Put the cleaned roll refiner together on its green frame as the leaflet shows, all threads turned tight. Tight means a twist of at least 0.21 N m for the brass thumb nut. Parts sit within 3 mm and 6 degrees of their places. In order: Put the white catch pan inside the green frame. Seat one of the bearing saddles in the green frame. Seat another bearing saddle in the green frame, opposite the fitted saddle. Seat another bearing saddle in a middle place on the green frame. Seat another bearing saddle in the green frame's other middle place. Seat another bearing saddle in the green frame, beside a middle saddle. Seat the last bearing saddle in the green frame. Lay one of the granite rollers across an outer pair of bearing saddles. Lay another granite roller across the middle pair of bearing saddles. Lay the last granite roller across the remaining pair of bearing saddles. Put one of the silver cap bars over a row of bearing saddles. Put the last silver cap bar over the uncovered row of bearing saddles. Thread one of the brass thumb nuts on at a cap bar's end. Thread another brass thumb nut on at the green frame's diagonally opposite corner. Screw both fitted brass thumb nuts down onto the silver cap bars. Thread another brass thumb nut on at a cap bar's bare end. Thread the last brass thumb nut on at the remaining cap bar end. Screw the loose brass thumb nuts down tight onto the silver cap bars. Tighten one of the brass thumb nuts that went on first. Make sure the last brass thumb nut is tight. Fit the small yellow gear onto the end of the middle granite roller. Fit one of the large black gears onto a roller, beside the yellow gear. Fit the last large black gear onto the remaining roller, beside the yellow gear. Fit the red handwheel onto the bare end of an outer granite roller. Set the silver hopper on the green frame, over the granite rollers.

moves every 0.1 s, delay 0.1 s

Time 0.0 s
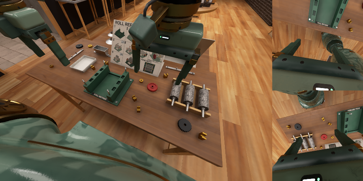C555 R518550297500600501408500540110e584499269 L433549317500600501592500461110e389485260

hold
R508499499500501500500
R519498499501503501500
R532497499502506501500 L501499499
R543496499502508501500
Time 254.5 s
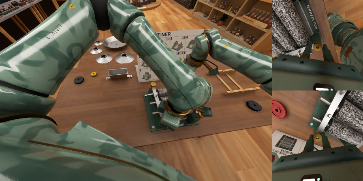C555 R568599334500600501432500427025e602545270 L533600281500600500466500406035e481516322

L499499500501450500500e504481490
L500500499500469500500
hold
L499499500500499500500
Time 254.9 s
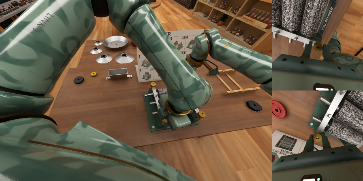C555 R568599334500600501432500427025e602545270 L534600281500600500531500405035e483509318

L499499500
R500500499500505500500 L500499499500504500465
R500500499500523500500 L500500499500522500500
R499500499499539500500 L500500499500542500500
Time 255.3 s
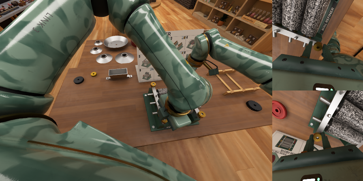C555 R568599334500600501427501431026e602546270 L533600281500600500526500403027e483510319

R499500500499529500500 L500500500500551500500
R499500500500512500500 L500500500499553500500
L500500499499553500500
L500500499500552500500
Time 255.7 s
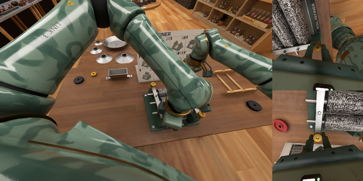C555 R568599334500600500409500458027e602547270 L533600281500600500462500408026e481517322

L500500499500552500500
L501500499500552500500
L501499499499552500500e496524506
L501499499499552500500
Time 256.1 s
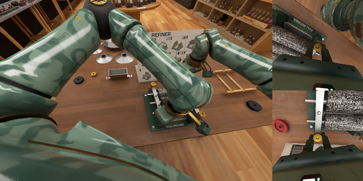C555 R568599334500600500409500459027e602547270 L533600281500600500407500463025e480525325

L501499499500552500500
L501499499500553500500
R499499499500500500500 L501499499500553500500
L501499499500552501500
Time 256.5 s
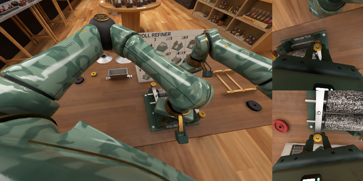C555 R568599334500600500409500459027e602547270 L533600281500600500409500540025e479535327

L501499499500552501500e499522500
L501499499500552500500
L501499499500552500500
L501499499500552500500
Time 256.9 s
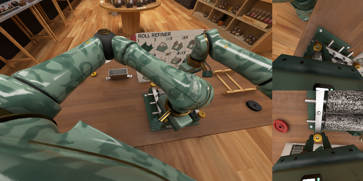C555 R568599334500600500409500459027e602547270 L533600281500600500465500594025e478544327

L501499499500552500500e500521497
L501499499500549500500
L501499500500531500500
L501499500500512500500
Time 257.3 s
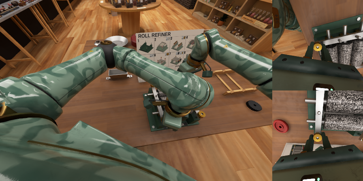C555 R568599334500600500409500459027e602547270 L533600281500600500539500592025e477552326

hold
hold
L501498500500522500500
L501498500500540500500e501517496
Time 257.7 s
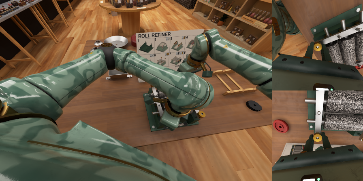C555 R568599334500600500409500459027e602547270 L533600281500600500548500588025e477553326

L501498500500531500500
hold
hold
hold
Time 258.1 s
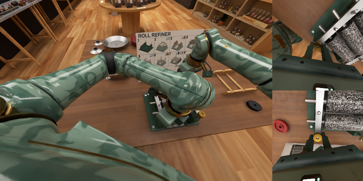C555 R568599334500600500409500459027e602547270 L533600280499600499577501563027e478558324

R499499499500500500510 L501499501501501499510
R499499499500500500508 L501499501501501499509
hold
R500500500
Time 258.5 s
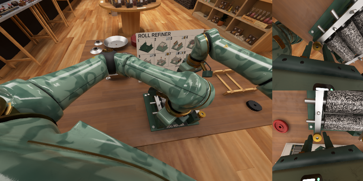C555 R567599334500600500409500459035e602547270 L533600281500600500578500563036e477558324

R500496500 L500496499
R500490500 L499490499
R500487499500498500500 L498486501500498500500
R500486497500496500500 L496486504500495501500
R501488494500491500500 L492486509501489501500
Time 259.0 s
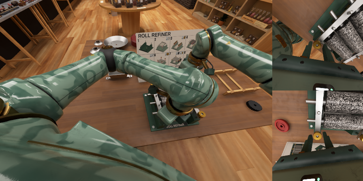C555 R567596334500600500409500458035e602545270 L533596281500600500577500563036e478555325

R502492490500482500500 L486487516501480501500
R502493486500473500500 L480487522501471501500
R502494483500466500500 L476486527502463502500
R502494482500460500500 L475485529502456503500
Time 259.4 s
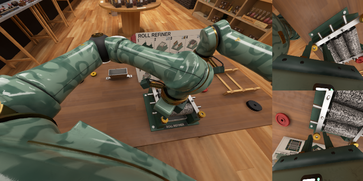C555 R568592330500600501423501436035e606541268 L527591288499600501556500583036e470545329

R503494481500456500500 L475484528501453503500e466470507
R503495481499453500500 L475485528501452503500
R502496482499453501500 L476486527501451503500
R502497482500453501500 L477486525500451504500
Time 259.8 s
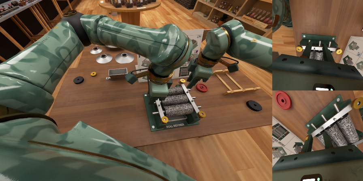C555 R569589321500600500488500401035e613536262 L515583302493600500480499598036e452528333

R503498482500453500500 L479486523499451504500
R503497483500453500500 L480486522499451503500
R502498483500452500500 L480487522499452503500
R502499483500452500500 L481487521498452502500
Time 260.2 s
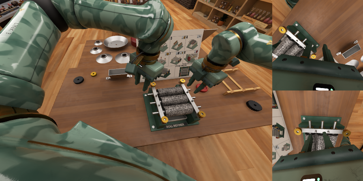C555 R571589313500600501556501417035e617531257 L506577313492599492418498558036e438519330

R503499483499453501500 L482487521497452501500
R503499484500453501500 L482487521497452501500
R502500484500453500500 L483488521497452501500
R502500483500453500500 L484488521497452501500
